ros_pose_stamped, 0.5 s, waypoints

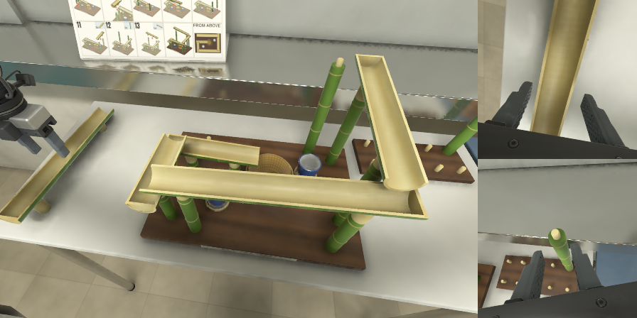R 573 -518 295, 69 22 -69, 30 -95 0, 34. L 410 501 96, 0 0 -100, -1 -100 0, 64. Base. Head 8 52. Camera 114 10 512, 62 8 -78, 14 -99 0
right_pose: {position: {x: 0.5732, y: -0.5182, z: 0.2949}, orientation: {x: -0.909, y: -0.141, z: -0.387, w: 0.059}}
right_gripper: {position: 0.0342}
left_pose: {position: {x: 0.4095, y: 0.5013, z: 0.0962}, orientation: {x: -1.000, y: 0.006, z: 0.002, w: 0.001}}
left_gripper: {position: 0.0636}
base: {forward: 0.0000, left: 0.0000, turn_left: 0.000}
head: {pan: 0.136, tilt: 0.899}

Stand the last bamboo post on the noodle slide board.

right_pose: {position: {x: 0.5975, y: -0.5126, z: 0.2704}, orientation: {x: -0.910, y: -0.141, z: -0.387, w: 0.058}}
right_gripper: {position: 0.0402}
left_pose: {position: {x: 0.4098, y: 0.5013, z: 0.0960}, orientation: {x: -1.000, y: 0.006, z: 0.002, w: 0.001}}
head: {pan: 0.134, tilt: 0.898}
